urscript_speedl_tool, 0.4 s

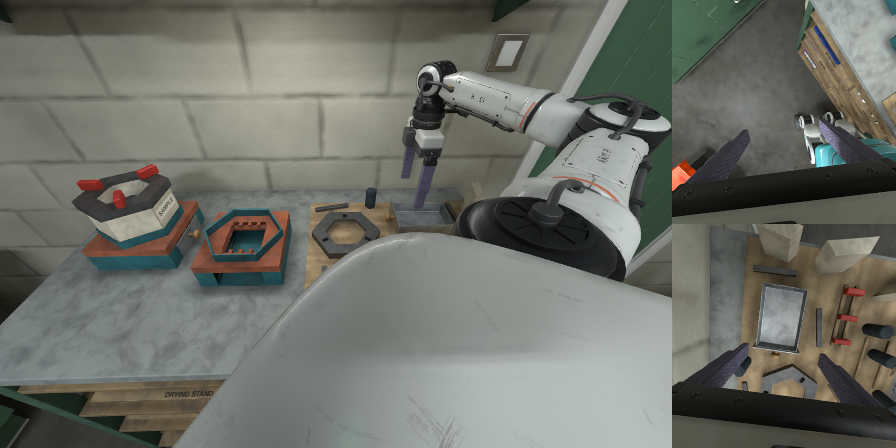R 204 380 582, 0 100 0, 3 0 -100, 128. L -391 96 -228, 0 100 0, 47 0 88, 128. Base. Head -62 41. Camera 1351, 0 66 75, 100 0 0

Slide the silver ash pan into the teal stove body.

speedl(in_tool([0.014, -0.033, 0.160, 0.00, 0.00, 0.00]), a=5) # right
rq_move(0) # right
speedl(in_tool([0.000, 0.000, 0.000, 0.00, 0.00, 0.00]), a=5) # left
rq_move(0) # left
set_base([0.000, 0.000, 0.000])
set_head([0.00, 0.00])
